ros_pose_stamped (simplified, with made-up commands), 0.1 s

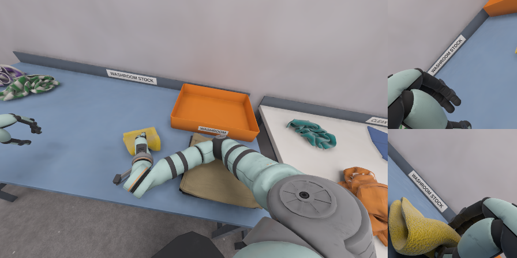R 541 -100 840, 60 -23 -77, 72 -27 64, 22, tips 13 25 104, 18 60 106, 3 60 105. L 638 183 944, 20 -17 -97, -73 63 -26, 23, tips 13 -21 104, 18 -57 105, 3 -56 105. Base. Head -34 35. Camera 178 -49 1293, 53 -46 -71, -55 -83 12
right_pose: {position: {x: 0.5406, y: -0.1001, z: 0.8405}, orientation: {x: 0.773, y: 0.535, z: 0.194, w: 0.282}}
right_gripper: {position: 0.0224}
right_thumb: {thumb_x: 0.0131, thumb_y: 0.0249, thumb_z: 0.1045}
right_index: {index_x: 0.0176, index_y: 0.0598, index_z: 0.1056}
right_middle: {middle_x: 0.0035, middle_y: 0.0601, middle_z: 0.1055}
left_pose: {position: {x: 0.6382, y: 0.1828, z: 0.9436}, orientation: {x: -0.413, y: 0.901, z: -0.120, w: 0.056}}
left_gripper: {position: 0.0225}
left_thumb: {thumb_x: 0.0128, thumb_y: -0.0215, thumb_z: 0.1041}
left_index: {index_x: 0.0175, index_y: -0.0568, index_z: 0.1051}
left_middle: {middle_x: 0.0034, middle_y: -0.0565, middle_z: 0.1051}
base: {forward: 0.0000, left: 0.0000, turn_left: 0.000}
head: {pan: -0.599, tilt: 0.618}

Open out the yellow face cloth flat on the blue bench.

right_pose: {position: {x: 0.5341, y: -0.0981, z: 0.8460}, orientation: {x: 0.772, y: 0.534, z: 0.195, w: 0.283}}
right_gripper: {position: 0.0214}
right_thumb: {thumb_x: 0.0132, thumb_y: 0.0252, thumb_z: 0.1048}
right_index: {index_x: 0.0176, index_y: 0.0595, index_z: 0.1056}
right_middle: {middle_x: 0.0035, middle_y: 0.0598, middle_z: 0.1054}
left_pose: {position: {x: 0.6380, y: 0.1827, z: 0.9434}, orientation: {x: -0.413, y: 0.901, z: -0.120, w: 0.056}}
left_gripper: {position: 0.0229}
left_thumb: {thumb_x: 0.0121, thumb_y: -0.0209, thumb_z: 0.1040}
left_middle: {middle_x: 0.0034, middle_y: -0.0568, middle_z: 0.1052}
base: {forward: 0.0000, left: -0.0001, turn_left: 0.000}
